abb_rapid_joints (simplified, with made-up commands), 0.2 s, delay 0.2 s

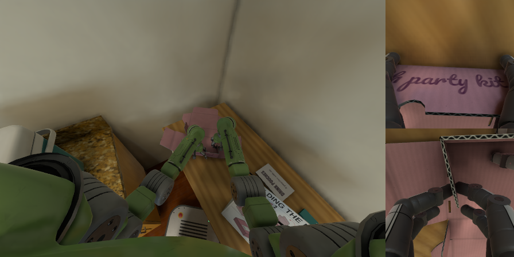R joints -13 0 50 44 34 -108 -42, 549 -90 54, 9 1 -100, 0 100 1, 0, tips 18 0 140, 18 14 147, -18 23 147, -18 -23 146. L joints -20 -9 54 44 34 -107 -35, 481 56 14, 2 0 -100, -3 100 0, 126, tips 19 74 146, 18 -74 147, -18 -75 146, -18 75 146. Torso joints 779. Base. Camera 102 11 817, 59 10 -80, 16 -99 0
T_ROB_R: MoveAbsJ [-13.4,0.1,50.2,43.9,33.8,-108.3,-42.2], v10, fine, tool0;
T_ROB_R: g_MoveTo 0.0;
T_ROB_R: Set_thumb [18.2,-0.1,140.4];
T_ROB_R: Set_index [18.4,13.5,146.9];
T_ROB_R: Set_middle [-18.4,23.5,147.1];
T_ROB_R: Set_ring [-18.4,-23.0,145.7];
T_ROB_L: MoveAbsJ [-19.5,-9.1,54.1,44.1,33.8,-106.9,-34.5], v10, fine, tool0;
T_ROB_L: g_MoveTo 126.1;
T_ROB_L: Set_thumb [18.7,74.3,146.1];
T_ROB_L: Set_index [18.4,-74.4,146.6];
T_ROB_L: Set_middle [-18.4,-74.8,146.5];
T_ROB_L: Set_ring [-18.4,75.5,146.2];
Set_torso [779.2];
Set_base [0.0,0.0,0.0];

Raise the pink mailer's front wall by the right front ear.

T_ROB_R: MoveAbsJ [-13.2,1.6,49.0,42.8,33.3,-107.6,-42.7], v30, fine, tool0;
T_ROB_R: Set_thumb [18.2,1.9,139.4];
T_ROB_R: Set_index [18.4,9.5,145.9];
T_ROB_R: Set_middle [-18.4,25.5,147.1];
T_ROB_R: Set_ring [-18.4,-25.0,145.7];
T_ROB_L: MoveAbsJ [-19.2,-7.6,52.7,42.6,33.9,-106.4,-34.7], v30, fine, tool0;
T_ROB_L: Set_index [18.4,-73.9,146.3];
T_ROB_L: Set_middle [-18.4,-72.8,147.1];
T_ROB_L: Set_ring [-18.4,72.7,147.0];
Set_torso [778.1];
Set_base [0.2,-0.1,0.0];
